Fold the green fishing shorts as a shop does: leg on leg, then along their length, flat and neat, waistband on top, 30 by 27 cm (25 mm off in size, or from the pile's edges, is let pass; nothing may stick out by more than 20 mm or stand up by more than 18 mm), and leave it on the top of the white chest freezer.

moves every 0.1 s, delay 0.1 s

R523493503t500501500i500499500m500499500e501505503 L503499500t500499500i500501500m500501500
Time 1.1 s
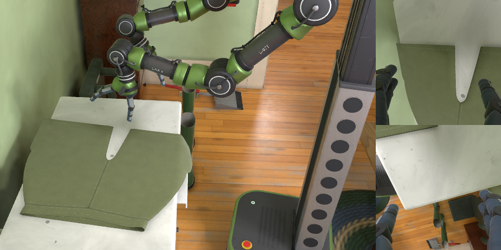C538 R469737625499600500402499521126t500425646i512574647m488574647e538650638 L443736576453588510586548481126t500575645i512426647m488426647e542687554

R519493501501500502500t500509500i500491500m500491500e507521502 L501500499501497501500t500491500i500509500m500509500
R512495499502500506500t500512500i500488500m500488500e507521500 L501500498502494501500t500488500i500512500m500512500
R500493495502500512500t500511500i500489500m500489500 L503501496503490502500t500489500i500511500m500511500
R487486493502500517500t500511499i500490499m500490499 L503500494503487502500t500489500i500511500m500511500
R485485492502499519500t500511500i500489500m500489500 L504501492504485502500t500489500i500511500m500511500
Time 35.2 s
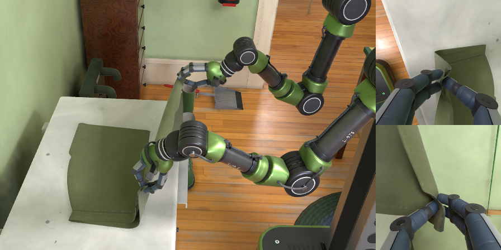C538 R504702576402520501480402500000t500495646i512506647m488507648e626729590 L482728471477597502407477529000t500514643i512499646m488500645e593716476

R472493505500502499500 L484496502499500497500
R472494505500502498500 L484497502499500497500
R472495505500503499500 L484497502499500497500
R472496505500503499500 L484498501499500497500
R472498505500503499500 L484499501499500497500
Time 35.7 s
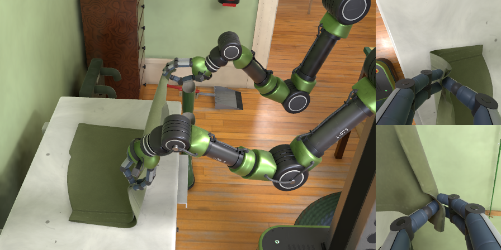C538 R491700578402522504478402501000t500495646i512506647m488507648e613725588 L475727472483598502406483530000t500514643i512499646m488500645e585710476

R472499505499502498500 L485501502499500497500
R473501505498502498500 L485501502499500497500
R473503505498503498500 L486502502499500497500
R474505505498503498500 L486503501499499497500
R474505504498503498500 L487504501499499497500
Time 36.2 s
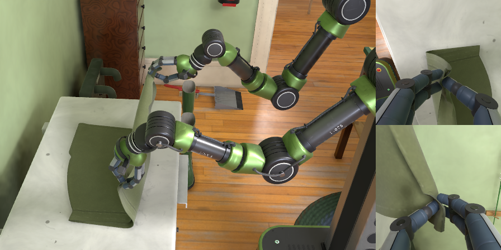C538 R479700579403525507475403503000t500495646i512506647m488507648e602721587 L468727473488599501405488530000t500514643i512499646m488500645e577704476

R475506504497503498500 L487504501499500497500
R476507504497503498500 L488504501
R477507504497502498500 L488504501500500498500
R478508504498502498500 L489505501500500498500
R479509504498502498500 L489505501499500497500
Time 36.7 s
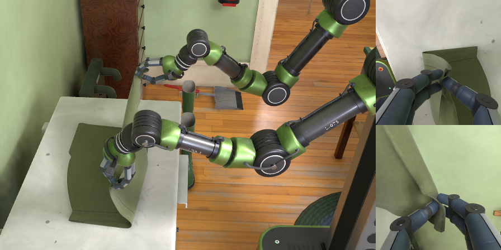C538 R468703581405529509472404508000t500495646i512506647m488507648e593716587 L461728473492600501405492530000t500514643i512499646m488500645e571697476

R479510504498503498500 L490505501499500497500
R480510504498503498500 L490505501
R481510504498503498500 L491503501
R483510504498502499500 L490499501499500500500
R484510504498502499500 L489495501
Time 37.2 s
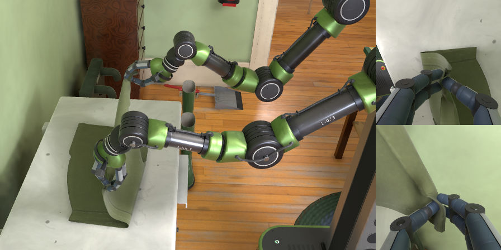C538 R458707582406532511469406512000t500495646i512506647m488507648e587712587 L456732474497600501405497530000t500514643i512499646m488500645e565690476

R485511503498502499500 L487490501
R486510503498502499500 L488488500
R491508502498502499500 L491485499
hold
L496480498
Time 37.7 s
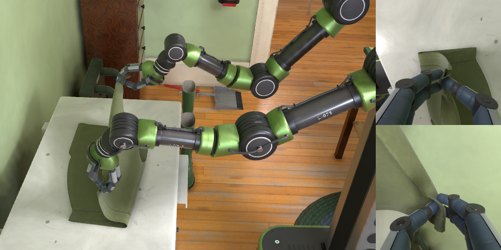C538 R452711583407534512468407515000t500495646i512506647m488507648e582708587 L453734475501600500404501530000t500514643i512499646m488500645e560682477

hold
hold
hold
L494476498
hold
hold
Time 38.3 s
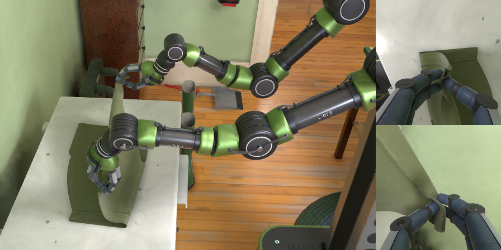C538 R452711583407534512468407516000t500495646i512506647m488507648e582708587 L453735475502600500404502530000t500514643i512499646m488500645e560682476

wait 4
L494474498
hold
R503501501 L495474498499500508500 B501500500
R505501500 L497476498 B503500500
R506501500 L499477498499500507500 B504500500
R507501500 L501481498 B505500500
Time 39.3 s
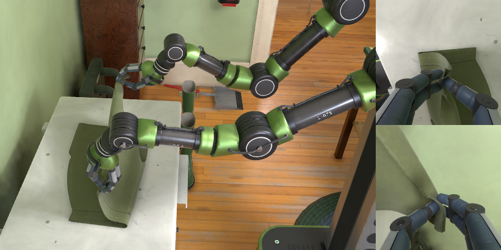C538 R452711583407534512468407516000t500495646i512506647m488507648e582708587 L452734475501600500404500530000t500514643i512499646m488500645e560683477

R508501500 L504484498500500504500 B506500500
R510500500 L506486498 B507500500
R511500500 L508488498 B508500500
R512501500 L510490498500500503500 B509500500
R513501500 L511492497 B510500500
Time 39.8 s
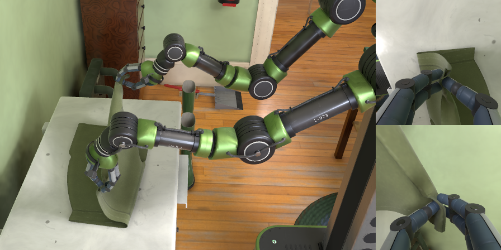C538 R451711583407534512468407516000t500495646i512506647m488507648e580710587 L452734475500600500405500530000t500514643i512499646m488500645e559687477

R514501500 L513494497500500502500 B510499500
R515501499 L515496497499500501500 B511499500
R517501500 L517498498 B512500500
R518501500 L518499498 B513500500
R518501499 L518500497 B514500500
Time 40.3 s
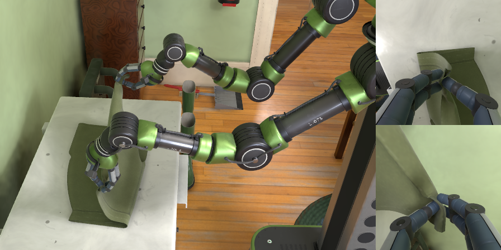C538 R451711583407534512468407516000t500495646i512506647m488507648e579713588 L452733475500600500405500530000t500514643i512499646m488500645e558693477

R519501499 L519500497500500500500 B515500500
R520501499 L520501498 B515500500
R521502499 L522502498 B516500500
R522501500 L522501498 B516500500
R522501500 L523501498 B517499500
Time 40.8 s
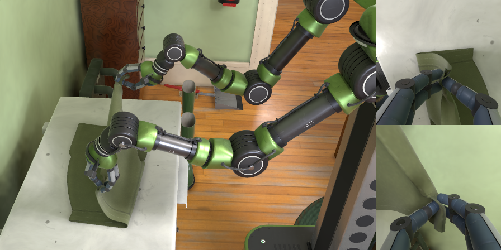C538 R451711582407534512468407516000t500495646i512506647m488507648e577717588 L451733474499600500405499530000t500514643i512499646m488500645e556700477

R522501499 L523501498 B517499500
R523501500 L524501498 B517500500
R523501500 L523502498 B517500499
R524501499 L524501497 B518500500
R524501499 L524501498 B518500500
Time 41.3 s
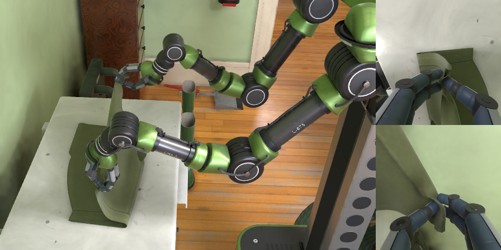C538 R451711583407534512468407516000t500495646i512506647m488507648e574720589 L451733474499600500405499530000t500514643i512499646m488500645e554707478

R523502500 L524501498 B518500500
R523501500 L524501498 B517499500
R523501500 L524501498 B517499500
R523501500 L524501499 B517500500
R523501500 L523501499 B517500500
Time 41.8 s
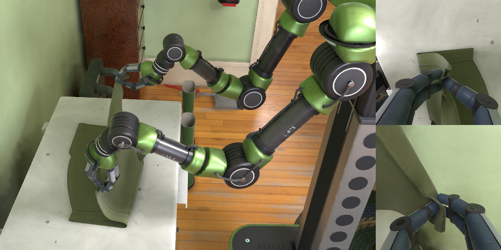C538 R451711583407534512468407516000t500495646i512506647m488507648e572723589 L452733474499600500405499530000t500514643i512499646m488500645e551712478

R522501499 L522502498 B517500500
R521502500 L521501498 B516500500
R520502501 L521501499 B516500500
R520502502 L521501499 B515499500
R519501502 L520501499 B514499500
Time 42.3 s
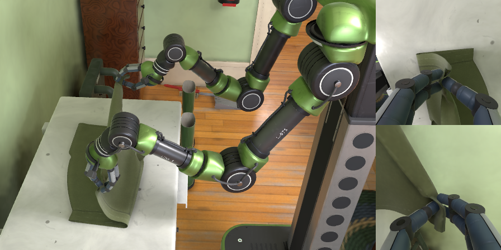C538 R452711582407534512468407516000t500495646i512506647m488507648e570726590 L452733474499600500405499530000t500514643i512499646m488500645e548716478

R518502501 L518502499 B513500499
R516502500 L517502499 B513500499
R514502499 L515503497 B512500500
R512503498 L513503496 B511500501
R511502498 L511503497 B511500500
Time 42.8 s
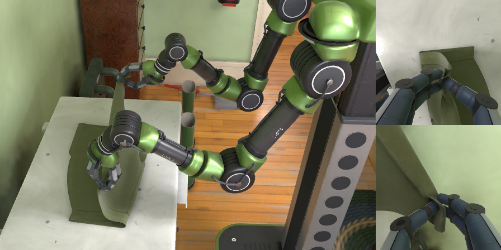C538 R453710583407534513468407516000t500495646i512506647m488507648e567727591 L453733475499600500405499530000t500514643i512499646m488500645e546719479

R511501499 L511503498 B511500500
R510501501 L511502500 B510500500
R510501501 L511500500 B509500500
R511500501 L511499499 B508499500
R510499500 L510499498 B506500500
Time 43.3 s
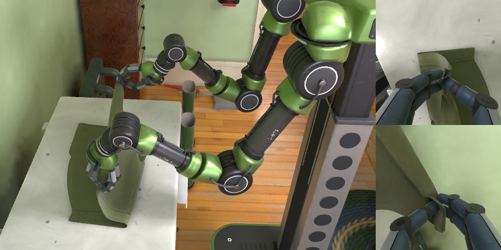C538 R452711583407534513468407516000t500495646i512506647m488507648e566728591 L452733475500600500405500530000t500514643i512499646m488500645e544720479

R508500500 L509500499 B505500500
R506500500 L507500499 B504500500
R505500500 L505500499 B503500500
L503500499
hold
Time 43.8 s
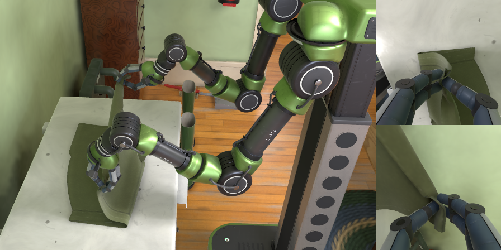C538 R452711583407534513468407516000t500495646i512506647m488507648e565728592 L452733474500600500405500530000t500514643i512499646m488500645e543721479

R502499501
hold
hold
hold
R501499500500500500500 L501499500
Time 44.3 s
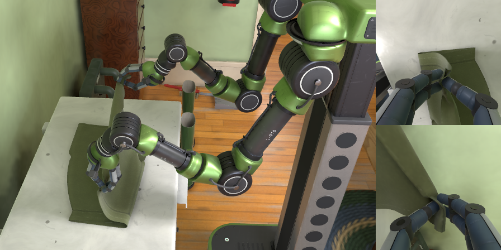C538 R453711583407534513468407516000t500495646i512506647m488507648e566728592 L453733474500600500405500530000t500514643i512499646m488500645e543721479

R501499500 L501499500
R498501501499500500500 L499500501500500499500
R492505502499500499500 L496502501500500498500
R488507503498500498500 L494503501500500497500
R487509502498500497500 L493504501499500496500
R487510502498501497500 L493505501499500496500
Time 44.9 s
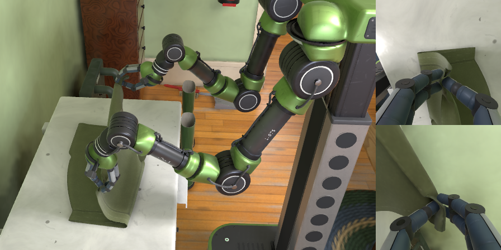C538 R450712583407536512466407517000t500495646i512506647m488507648e564728592 L451734475502600500405502530000t500514643i512499646m488500645e542721479

R488510502498501497500 L493506501499500496500
R488510502498501496500 L493505501499500496500
R488511502498501496500 L494506501499500496500
R487512502498501496500 L494506501499500496500
R487513502497501496500 L493506501499500496500
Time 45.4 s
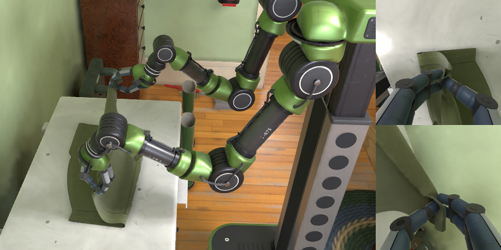C538 R445717583410541511461410519000t500495646i512506647m488507648e559727591 L448736475508600499405508530000t500514643i512499646m488500645e537718479

R487513502497501496500 L493507501499500496500
R487513502497501496500 L493507502499500496500
R487513502498501495500 L493507502499500495500
R487513502498501494500 L493507502499500495500
R487513503497501493500 L492506501499500495500
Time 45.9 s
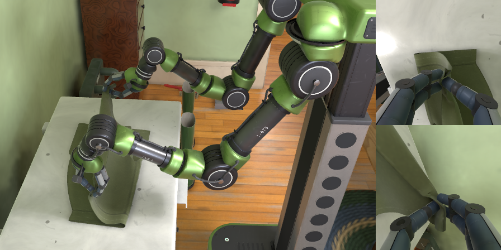C538 R439723584413547511456413523000t500495646i512506647m488508648e553725591 L445740476515599498406515530000t500514643i512499646m488500645e532716479

R486513503497501493500 L492507501499500496500
R486513503497501493500 L492507501499500496500
R487514503497501493500 L493507502499500495500
R487515503497501493500 L493507502499500495500
R487515503497502493500 L493507501499500495500
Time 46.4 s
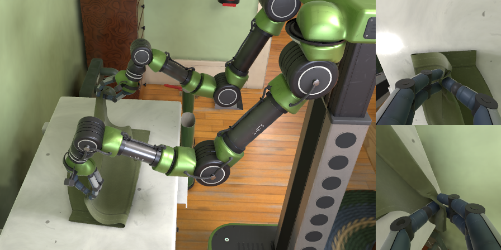C538 R432729584418557510448419527000t500495646i512506647m488508648e546722591 L441743476522597497407522530000t500514643i512499646m488500645e527712480

R488515503497502493500 L493508501499500495500
R488515502497502492500 L493508501499500495500
R489515502497501492500 L494509501499500496500
R489515502497501491500 L494508501499500496500
R490515503497501491500 L495509501499500497500
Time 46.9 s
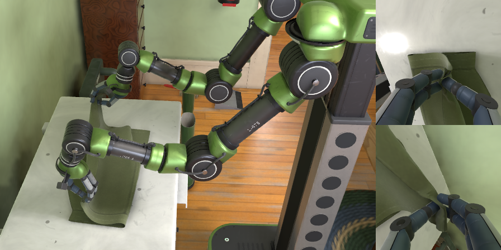C538 R427736585425566510440427532000t500495646i512506647m488508648e538719591 L438747476530595496409530529000t500514643i512499646m488500645e521708480

R491516503497501490500 L494508501499500497500
R491516503497502490500 L495509501500500497500
R491516502497502490500 L495509501500500497500
R492515501497502491500 L496508501500500497500
R493515501498501491500 L496508501499500497500
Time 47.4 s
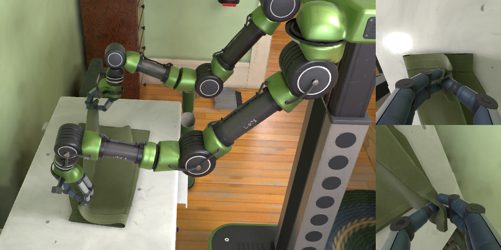C538 R422744586436576508430438536000t500495646i512506647m488508648e529713592 L435751477535593496411535529000t500514643i512499646m488500645e517704480

R494515502498501492500 L497508500499500497500
R494515502498501492500 L497508500499500497500
R494514502497502492500 L498508500499500497500
R494514502498502492500 L497507501499500497500
R495513502498501492500 L498507501
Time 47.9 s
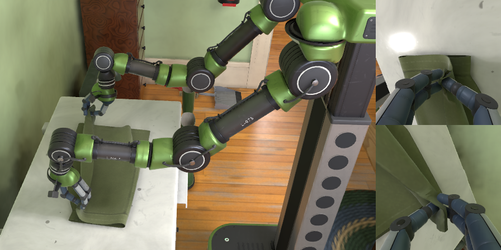C538 R419751586446584507424448539000t500495646i512507647m488508648e521708592 L433755477540592495413540529000t500514643i512499646m488500645e513700480

R495512501498501492500 L498507501500500498500
R497509501 L499505500
R499505501499501497500 L500502500500500499500
R501501501
hold
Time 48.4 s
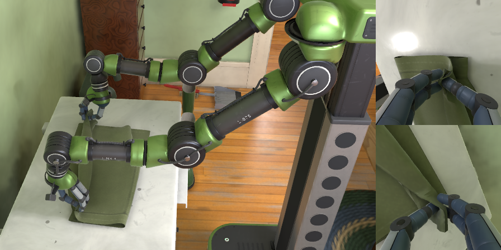C538 R417756586455589506420457541000t500495646i512507647m488508648e515702593 L432758477543590495414542529000t500514643i512499646m488500645e510696480

hold
hold
R505492499501499504500 L504495499500500502500
R510485499502499507500 L506492499500500503500
R514479498503499510500 L509489498501500505500
R515477498504499511500 L510488498501500505500
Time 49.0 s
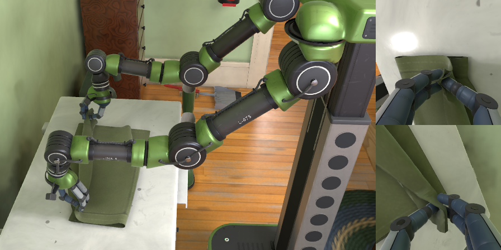C538 R418754586452588506421454540000t500495646i512507647m488508648e517704593 L432757477541591495414541529000t500514643i512499646m488500645e512698480

R516478498504499512500 L511488498501500505500
R516479498503499512500 L510489499500500504500
R516480498503499512500 L510490499500500504500
R516480498503499511500 L510490499500500504500
R517481498503498511500 L510491498501500505500
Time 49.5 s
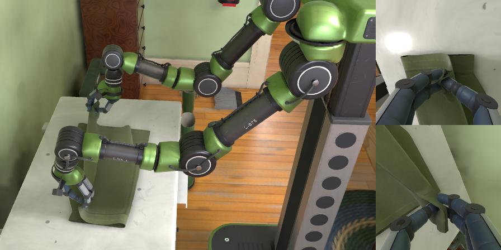C538 R424745585438578508429440537000t500495646i512507647m488508648e530714592 L436753477535594496411534529000t500514643i512499646m488500645e518705480

R518481498503498511500 L511492498501500505500
R518483498503499511500 L512493498501500505500
R518483497503499511500 L512494498501500505500
R518484498504499511500 L512495498501500505500
R518485497504499510500 L511496498501500505500
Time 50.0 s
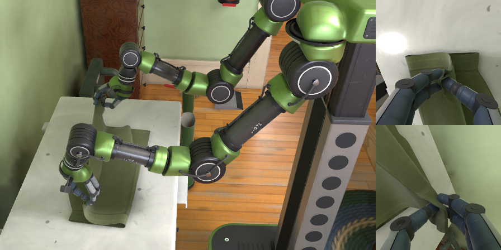C538 R431737585426566510440428533000t500495646i512507647m488508648e541720592 L440749476527596497408527530000t500514643i512499646m488500645e525711480

R519486498504499509500 L512497498500499505500
R520486497504499508500 L512496498500499505500
R521486498504499507500 L513497498501500505500
R521486498504498507500 L513497498501500505500
R521486497504498507500 L513497498501500505500
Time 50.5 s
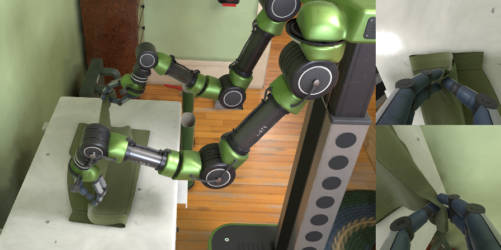C538 R438731584417555511449418528000t500495646i512506647m488507648e552725591 L445748476520598498406520529000t500514643i512499646m488500645e532716480

R522487497504499507500 L514497499501500506500
R522487497504499507500 L514497498501500506500
R523488498504499507500 L515498498501500506500
R524488497504499507500 L515498498500500505500
R524489498504499507500 L515498498500500505500
